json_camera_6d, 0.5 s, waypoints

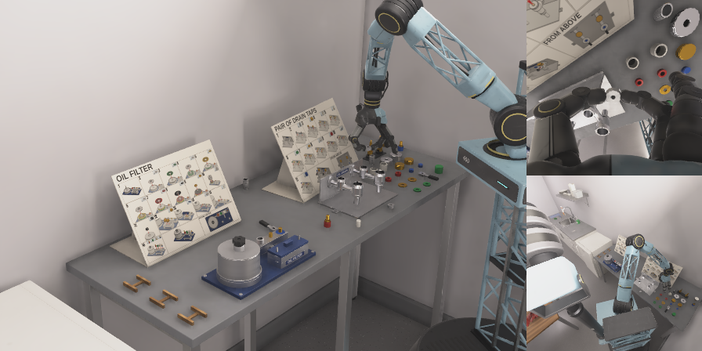R 404 -100 2850, -1 91 42, 94 -13 31, 21, tips 0 -25 157, 30 98 175, 0 19 160, -30 98 175. Base. Camera 1209, 1 -91 -41
{"arm": {"position": [0.404, -0.100, 2.850], "rotation": [-0.341, -0.397, 0.852, 0.940, -0.131, 0.315], "gripper": 0.021, "thumb": [0.000, -0.025, 0.157], "index": [0.030, 0.098, 0.175], "middle": [0.000, 0.019, 0.160], "ring": [-0.030, 0.098, 0.175]}, "base": [0.000, 0.000, 0.000]}

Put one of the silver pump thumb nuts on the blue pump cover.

{"arm": {"position": [0.343, -0.078, 2.735], "rotation": [-0.935, -0.158, 0.316, 0.353, -0.381, 0.854], "gripper": 0.006, "thumb": [0.000, -0.021, 0.155], "index": [0.030, 0.095, 0.177], "middle": [0.000, 0.012, 0.157], "ring": [-0.030, 0.097, 0.176]}, "base": [0.000, 0.000, 0.000]}
